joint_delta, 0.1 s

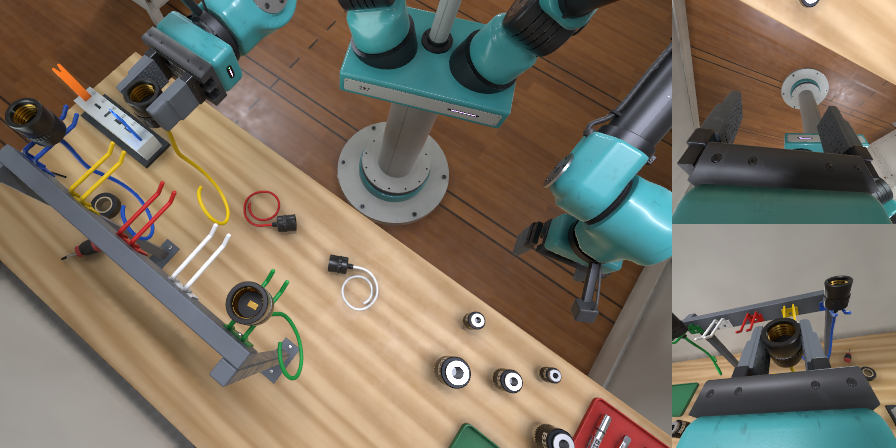R joints 0 8 116 -150 44 138, 649 -329 477, 93 -36 -4, -36 -93 -3, 38. L joints -10 26 98 -22 62 13, 609 258 235, 0 0 -100, -15 -99 0, 94. Camera 840 -53 842, -29 -8 -95, -28 96 0

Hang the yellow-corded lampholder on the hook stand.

R504504470489490483462
